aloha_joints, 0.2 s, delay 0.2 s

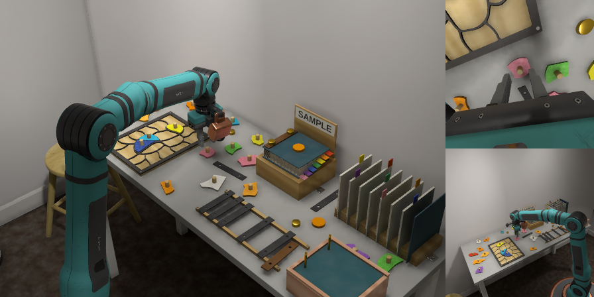R joints -17 10 99 0 71 117, 711 202 54, 0 0 -100, 98 -18 -1, 36. Base. Camera -379 -1063 1212, 55 60 -58, 72 -70 -4
[-0.300, 0.171, 1.734, 0.004, 1.237, 2.047, 0.32, 0.000, 0.000, 0.000]

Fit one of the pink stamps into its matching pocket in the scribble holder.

[-0.300, 0.174, 1.744, -0.001, 1.223, 2.049, 0.32, 0.000, 0.000, 0.000]
